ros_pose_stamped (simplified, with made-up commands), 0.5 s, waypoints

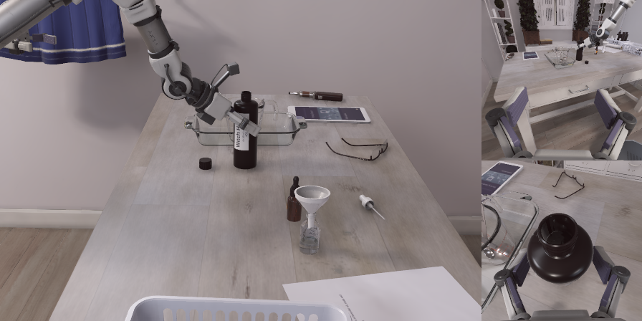R 722 -358 986, 77 -25 -58, -30 -95 0, 88. L 507 361 1088, 48 -88 -7, -88 -48 -2, 96. Camera -125 -1372 1452, 58 71 -39, 78 -63 1
right_pose: {position: {x: 0.7222, y: -0.3585, z: 0.9857}, orientation: {x: 0.878, y: -0.136, z: 0.452, w: 0.073}}
right_gripper: {position: 0.0876}
left_pose: {position: {x: 0.5066, y: 0.3606, z: 1.0876}, orientation: {x: 0.625, y: -0.379, z: 0.589, w: 0.343}}
left_gripper: {position: 0.0960}

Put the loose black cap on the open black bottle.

right_pose: {position: {x: 0.6563, y: -0.3282, z: 0.9981}, orientation: {x: 0.909, y: -0.092, z: 0.405, w: 0.039}}
left_pose: {position: {x: 0.5064, y: 0.3608, z: 1.0877}, orientation: {x: 0.625, y: -0.380, z: 0.589, w: 0.343}}
